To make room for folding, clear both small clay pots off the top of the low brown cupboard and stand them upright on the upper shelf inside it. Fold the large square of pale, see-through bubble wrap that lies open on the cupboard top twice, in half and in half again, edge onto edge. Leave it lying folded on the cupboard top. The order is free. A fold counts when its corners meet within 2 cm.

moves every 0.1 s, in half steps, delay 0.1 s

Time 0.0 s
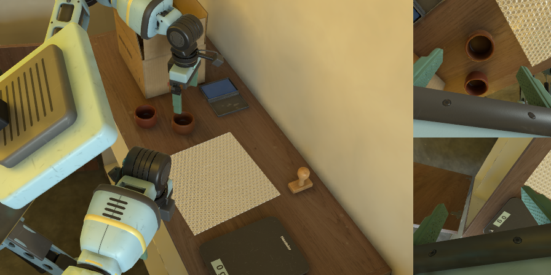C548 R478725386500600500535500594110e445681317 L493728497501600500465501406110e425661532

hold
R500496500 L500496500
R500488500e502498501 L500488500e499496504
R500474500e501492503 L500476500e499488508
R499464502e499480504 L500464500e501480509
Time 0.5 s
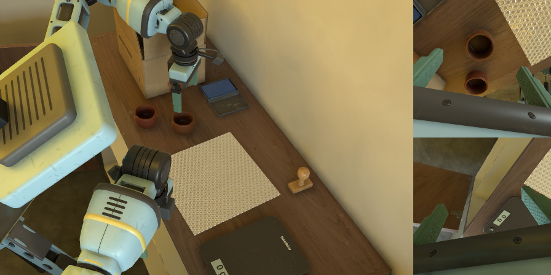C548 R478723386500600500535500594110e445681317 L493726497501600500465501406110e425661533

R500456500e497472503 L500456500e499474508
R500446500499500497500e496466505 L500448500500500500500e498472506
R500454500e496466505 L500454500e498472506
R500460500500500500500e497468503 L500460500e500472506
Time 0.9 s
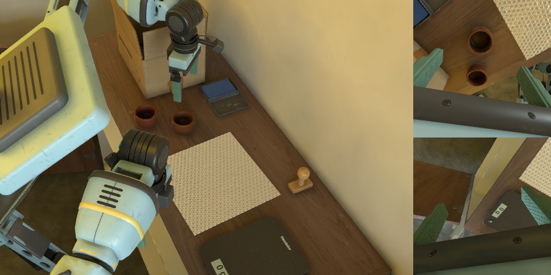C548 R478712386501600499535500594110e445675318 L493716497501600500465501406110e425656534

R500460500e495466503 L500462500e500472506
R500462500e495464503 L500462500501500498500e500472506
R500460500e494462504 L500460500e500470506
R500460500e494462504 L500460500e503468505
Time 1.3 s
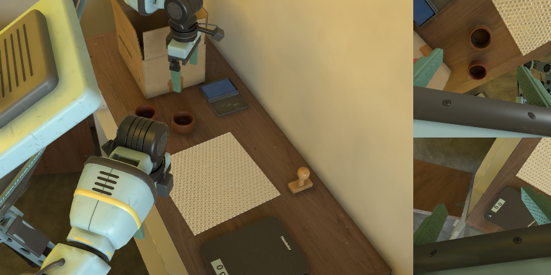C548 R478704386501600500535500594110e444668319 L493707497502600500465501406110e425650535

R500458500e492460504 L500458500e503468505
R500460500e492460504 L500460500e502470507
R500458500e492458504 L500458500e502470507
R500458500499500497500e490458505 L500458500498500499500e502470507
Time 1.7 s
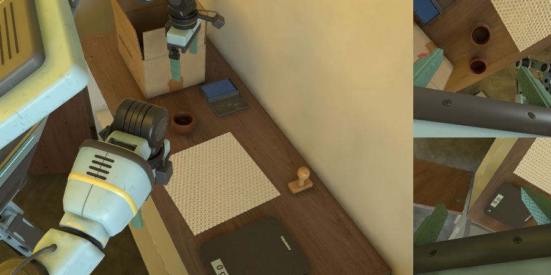C548 R478695386501600500535500594110e443659320 L493698497502600500465501406110e425643537

R497458501e490458505 L500460500e502470507
R497460501e488458504 L500460500e504472508
R500462500e487458506 L500462500e506474508
R502460501e485456508 L500460500e506474508
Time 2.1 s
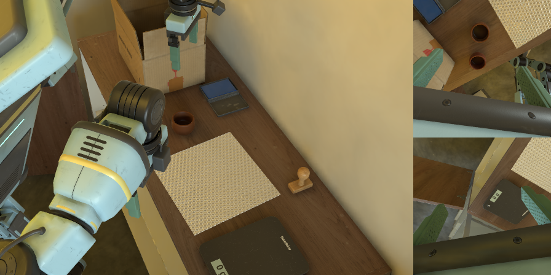C548 R477685386502600499535500594110e440650321 L493689497503600499465500406110e426637538

R500462500e484456510 L500462500e508478509
R500468500501500503500e482460509 L500466500502500501500e510484509
R502478501e482468509 L500478500e514492509
R503494499e487484506 L501492498501500503500e513500506
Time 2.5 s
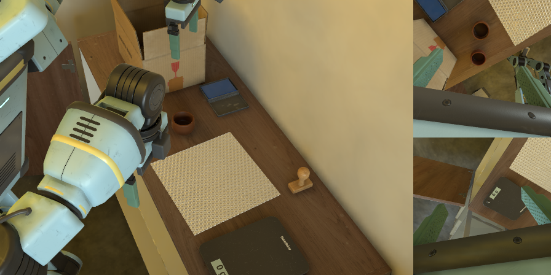C548 R477678386501600499535500594110e437640323 L493681497502600500465501406110e427632540

R503504499501500503500e495500503 L503502499
R501506498
hold
hold
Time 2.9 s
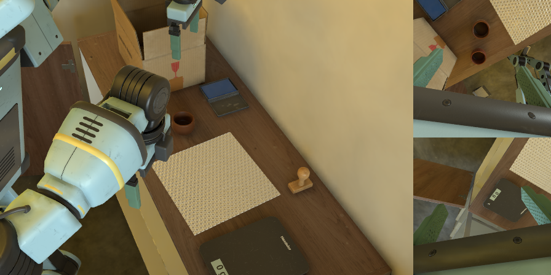C548 R478679386499600500535500594110e435639324 L493682497501600500465501406110e429632541

hold
L507510492498496499490
L516526482495492496500
L528546471492486491500
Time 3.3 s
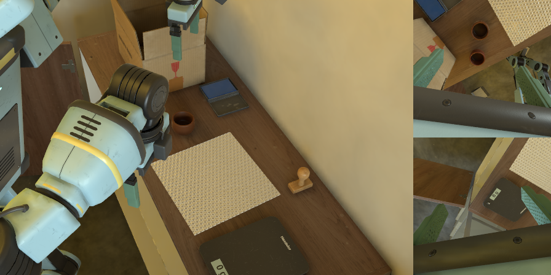C548 R478678386500600500535500594110e435639324 L494683496501600499467500405101e430633541

L538562462492482487500
L541576452489484482500e526550498
L540582450489488477500e521526494
L532574454491494476500e513526498
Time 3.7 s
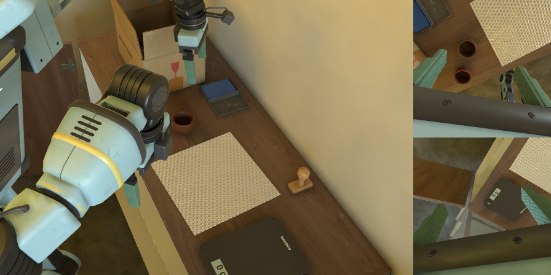C548 R478678386500600500535500593110e435639324 L502698487513599493478496402100e435642540

L523562461492498479500e510544503
L520560464492498479500e503546503
L518570466492496474500e497568503
L513580466491492470500e491568508
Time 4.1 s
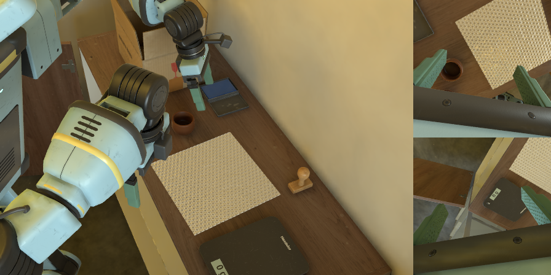C548 R478678386500600500535500594110e436639324 L507712480529595489480494402100e437650540

L501576479492486468500e470584509
L484574497495480471500e445618507
L477562520496474473500e423626504
L469550536499470477500e416600500
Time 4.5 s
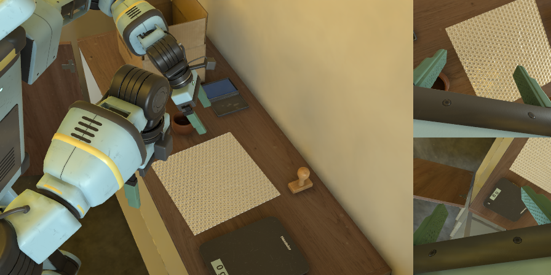C548 R478678386500600500536500593110e435639324 L506728476550586489490492401100e431669541

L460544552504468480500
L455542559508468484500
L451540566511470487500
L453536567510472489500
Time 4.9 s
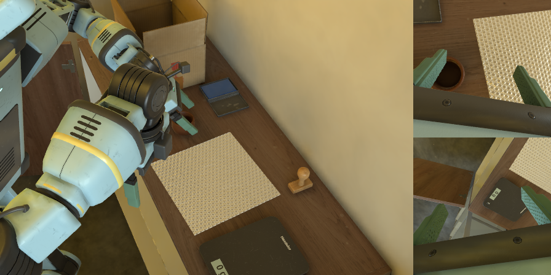C548 R478678386500600500535500594110e436639324 L497738488562579504513495401100e412687541

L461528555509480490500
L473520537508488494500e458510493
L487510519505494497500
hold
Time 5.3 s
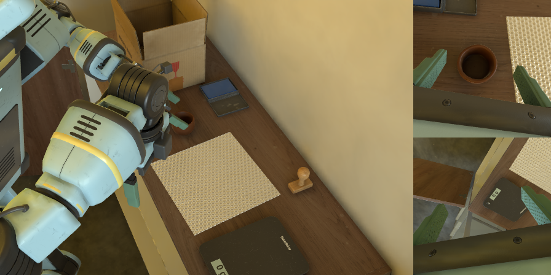C548 R478678386500600500535500593110e436639324 L490743498565574517526500403100e397693539

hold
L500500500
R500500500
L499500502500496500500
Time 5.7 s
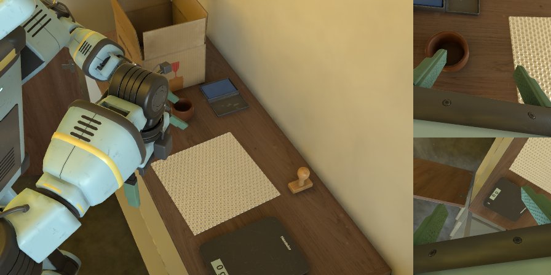C548 R478678386500600500535500594110e435639324 L489744499565574518526501403100e396693539

L499500508500490500500
L499500516500482500500
L497500528500474500500
L497498535500468500500
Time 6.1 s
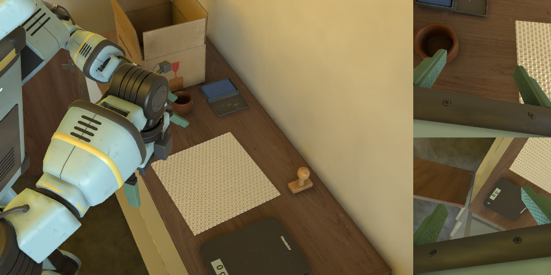C548 R478678386500600500535500593110e435639324 L489744501563574524535500406100e396695538

L498498539500464500500e507522485
L498500537500464500500e511522487
L497506535500466500500e511524485
L501526530500476500500e506524483
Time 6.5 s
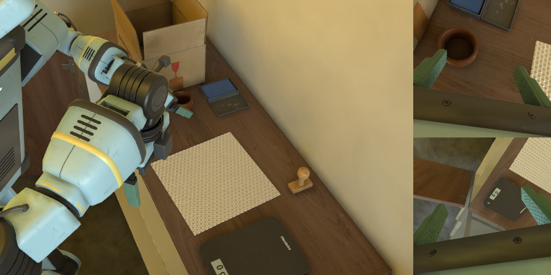C548 R478678386500600500535500594110e435639324 L488744509554574539558500419100e397700535

L510548520500488500500e504520487
L513558513e504516489
L510554509
L508540507498502499460
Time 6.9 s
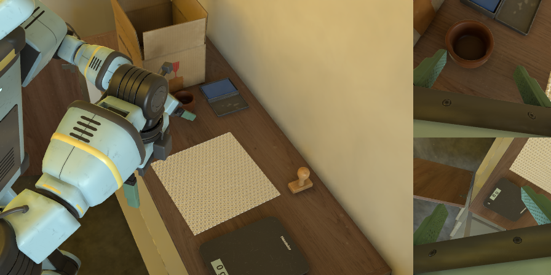C548 R478678386500600500535500594110e436639324 L490753513550574544565501424100e398704532

L503516503500502500460
L503502499500502500463
hold
L501500498498500499500
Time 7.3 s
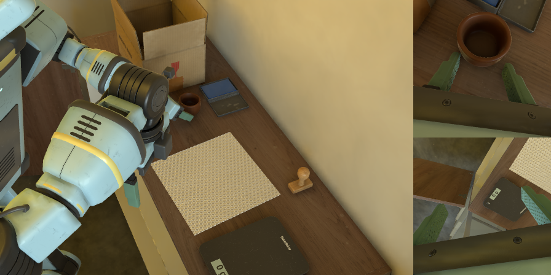C548 R478678386500600500535500594110e436639324 L491756514551574544565501424057e398706531

L500500500
L500498500
L500486500
L500474500
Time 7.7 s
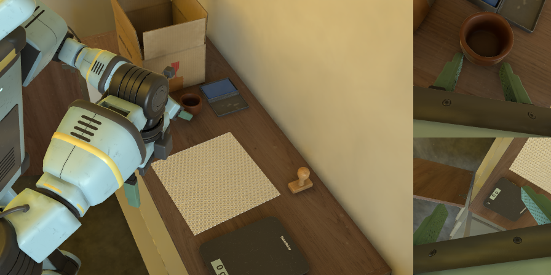C548 R478678386500600500535500593110e435639324 L491756514551575543565500424055e398706531

L500468500
L500470500
L500482500
hold
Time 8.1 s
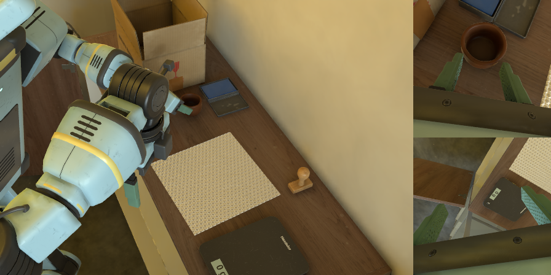C548 R478678386500600500535500594110e435639324 L491750514551575543565500424055e398704532

L500500500
hold
L500500500500500500540
L500500500500500500540
L500500500500500500533
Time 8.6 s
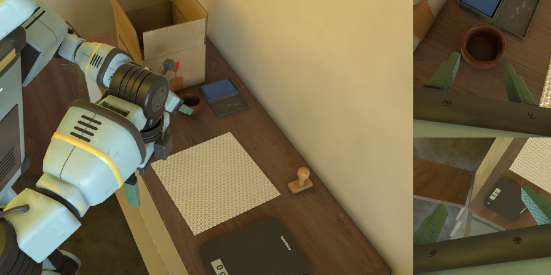C548 R478678386500600500535500594110e436639324 L491750514551575543565500424070e398704532

hold
hold
hold
L501500503
L508508509
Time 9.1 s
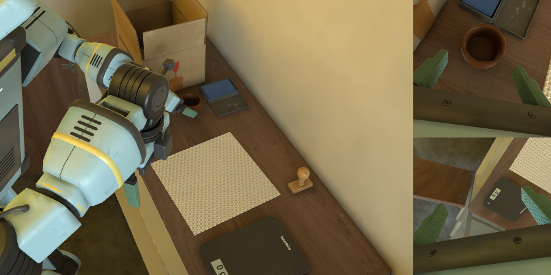C548 R478678386500600500535500594110e436639324 L491750514551575543565500424096e398704532

L516516516e510496503
L524522523e514498502
L527526526e515500499
L526524523e513502498
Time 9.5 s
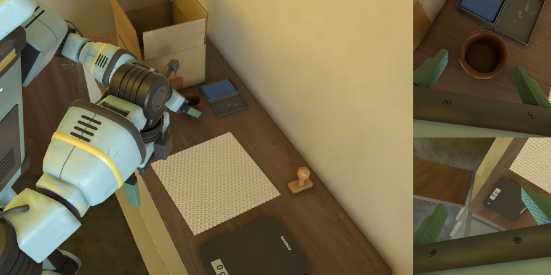C548 R478678386500600500535500594110e436639324 L495753518551575543565500424096e400703533

L521516520e511502499
L509512511e506502500
hold
hold
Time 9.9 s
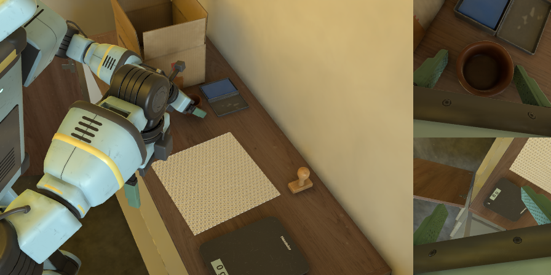C548 R478678386500600500535500593110e436639324 L498757521551575543565500424096e402704532

L498500499500500500460
L500500500500500500460
L500500500500500500462
hold
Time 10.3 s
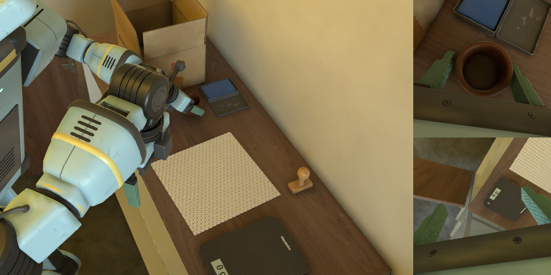C548 R478678386500600500535500593110e436639324 L498756521551575543565500424071e402704532

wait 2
L500498500
L500488500
L500474500
L500466500
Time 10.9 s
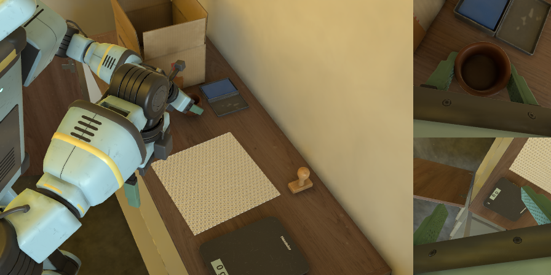C548 R478678386500600500535500593110e436639324 L498756521551575543565500424068e402704533

L500468500
L500480500
hold
hold
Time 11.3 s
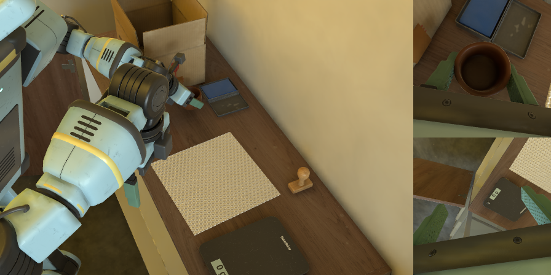C548 R478678386500600500535500594110e436639324 L498750521551575543565500424068e402702534

L497498484501502498500
L490498465500504500500
L482498439500508500500e504506495
L476498420500512500500
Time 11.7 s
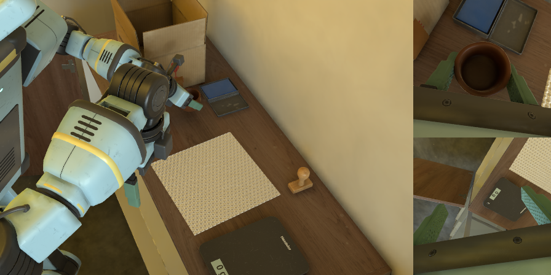C548 R478678386500600500535500593110e436639324 L497749518552574542563500423068e402703533

L470496406500514500500
L467498396500514500500
L465496396500516500500e513530475
L465498396500516500500e514532471
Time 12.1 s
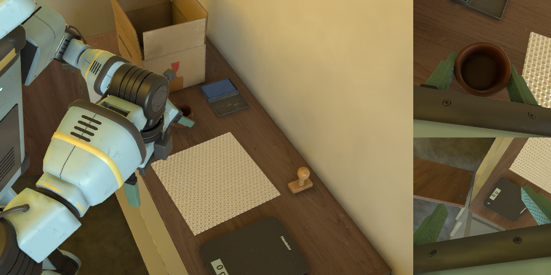C548 R478678386500600500535500593110e435639324 L491749498556574538556500417068e403707529

L462498397500516500500e512538464
L460498398500516500500e508542456
L457500400499516502500e505544453
L455500401497514501500e500544448
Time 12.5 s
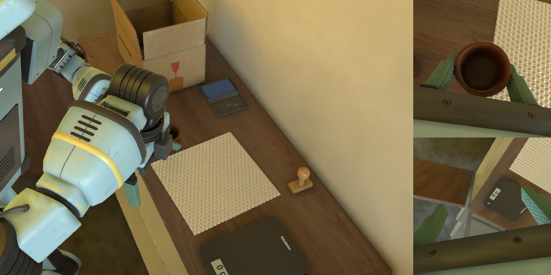C548 R478678386500600500535500594110e436639324 L483748476560574531546501411068e406715522

L450504403498514499500e495542446
L445508406500516500500e490538446
L439514410500516500500e481534448
L434520419500514500500e473528455
